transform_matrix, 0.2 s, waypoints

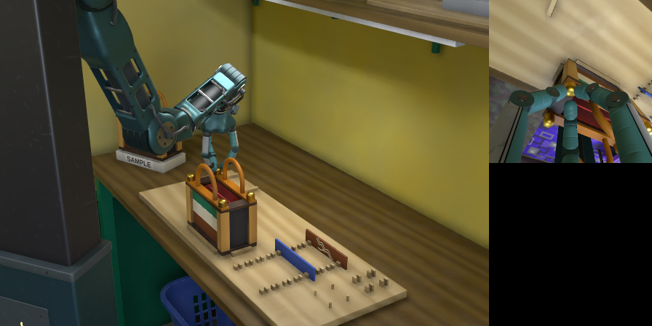R 506 -42 175, -1 -1 -100, -60 -80 1, 13, tips 0 -15 153, 13 8 153, -13 8 152. Base. Camera -843 -684 813, 85 36 -39, 38 -92 -1
matrix: 0.803 -0.596 -0.010 0.506 -0.596 -0.803 -0.005 -0.042 -0.005 0.010 -1.000 0.175; gripper: 0.013; thumb: 0.000 -0.015 0.153; index: 0.013 0.008 0.153; middle: -0.013 0.008 0.152
base: 0.000 0.000 0.000

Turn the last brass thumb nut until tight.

matrix: 0.990 -0.141 0.000 0.508 -0.141 -0.990 -0.002 -0.042 0.001 0.002 -1.000 0.173; thumb: 0.000 -0.014 0.152; middle: -0.012 0.007 0.152
